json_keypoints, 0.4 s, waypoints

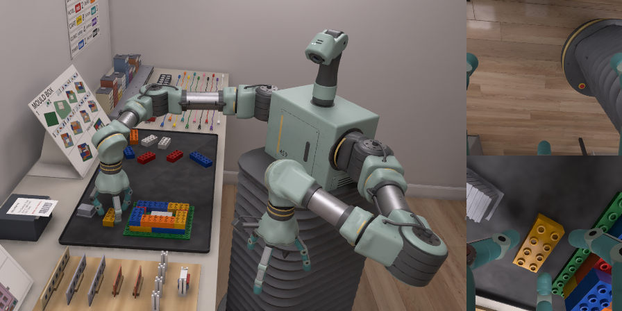R 570 -234 32, 0 0 -100, -79 62 0, 59, tips 0 -38 147, 33 19 146, -32 19 147. L 373 257 133, 0 0 -100, 0 -100 0, 142, tips 0 82 147, 71 -41 147, -71 -41 147. Base. Camera 926 828 843, -52 -71 -48, -83 55 8
{"right": {"points": [570.6, -234.3, 152.4, 601.7, -258.8, 32.4, 539.3, -209.9, 32.4], "thumb": [0.0, -37.8, 146.9], "index": [32.5, 19.0, 146.3], "middle": [-32.4, 18.9, 146.7]}, "left": {"points": [372.8, 257.3, 253.1, 372.6, 176.1, 133.1, 372.5, 338.2, 133.0], "thumb": [0.0, 82.0, 146.6], "index": [71.1, -41.1, 146.5], "middle": [-71.1, -41.0, 146.5]}, "base": [0.0, 0.0, 0.000]}

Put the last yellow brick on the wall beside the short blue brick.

{"right": {"points": [570.5, -233.6, 147.3, 598.1, -255.3, 27.3, 543.1, -212.2, 27.3], "thumb": [0.0, -28.8, 146.9], "index": [25.5, 15.0, 146.3], "middle": [-25.4, 14.9, 146.7]}, "left": {"points": [372.6, 257.5, 253.0, 372.4, 176.3, 133.1, 372.4, 338.4, 132.9]}, "base": [-0.1, 0.0, 0.000]}
